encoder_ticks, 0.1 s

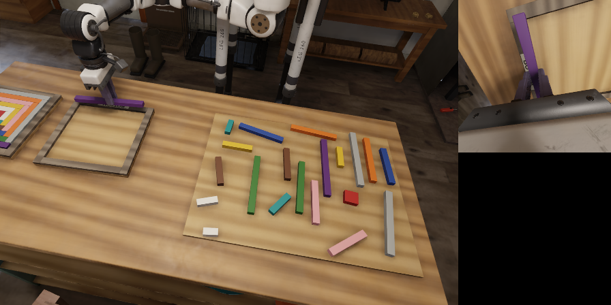R joints 102 93 -84 96 -83 96 -99, 553 -418 66, 0 5 -100, 100 6 0, 16. Torso joints 577. Base. Camera 1125 13 641, -61 -6 -79, -17 98 6
3208,3107,1093,3138,1101,3140,921,16,577,0,0,2048

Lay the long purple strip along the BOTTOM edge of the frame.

3201,3104,1088,3136,1096,3137,925,8,577,0,0,2048
